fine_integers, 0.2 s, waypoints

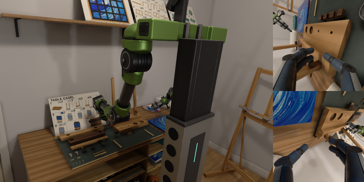R 507 -349 140, 48 62 -62, -35 78 51, 54, tips 0 -36 146, 12 35 147, -12 35 147. L 555 32 93, -6 -82 -57, -9 57 -81, 24, tips 0 21 145, 12 -20 147, -12 -20 146. Base. Camera -619 762 773, 75 -59 -29, -61 -79 6
50728,-34933,13994,-2436,23758,8388,5432,0,-3627,14570,1151,3506,14654,-1152,3523,14665,55521,3223,9333,745,-27002,14055,2405,0,2112,14517,1152,-1995,14668,-1152,-2012,14632,0,0,0

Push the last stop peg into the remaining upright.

51104,-37736,11994,-3452,25522,7955,5480,0,-3579,14575,1152,3490,14661,-1151,3478,14670,53922,3436,10733,728,-27049,14078,2619,0,2312,14617,1152,-2194,14668,-1152,-2112,14732,-30,-23,-8
